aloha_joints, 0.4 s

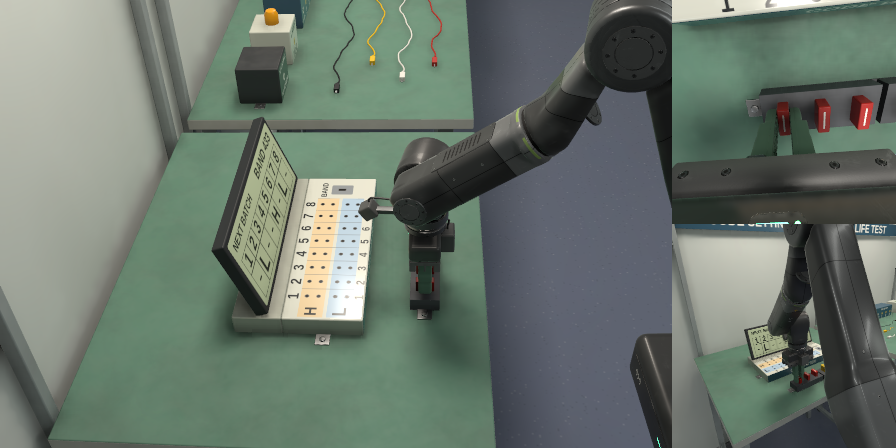R joints 15 38 92 0 50 -12, 498 -188 42, -1 0 -100, -6 -100 0, 13. Torso joints 385. Base. Camera 544 747 947, 7 -77 -64, -100 -4 -7
[0.265, 0.668, 1.597, -0.007, 0.880, -0.204, 0.11, 0.385, 0.000, 0.000, 0.000]

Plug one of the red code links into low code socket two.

[0.264, 0.656, 1.592, -0.007, 0.897, -0.204, 0.00, 0.385, 0.000, 0.000, 0.000]
